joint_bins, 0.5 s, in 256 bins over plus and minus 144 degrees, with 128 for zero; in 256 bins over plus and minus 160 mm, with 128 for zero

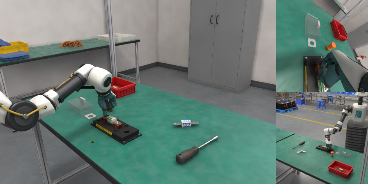R joints 39 14 70 29 -82 -42, 602 -301 44, -3 -12 -99, 79 60 -10, 1, tips 18 35 107, 18 57 109, 6 43 74, -10 40 66, -21 39 60. Torso joints 351. Base. Camera -122 -950 513, 78 51 -35, 53 -84 -4

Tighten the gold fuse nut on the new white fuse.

121 124 137 111 134 154 0 129 139 123 130 121 123 129 128 124 128 128 124 129 129 124 128 128 128 128
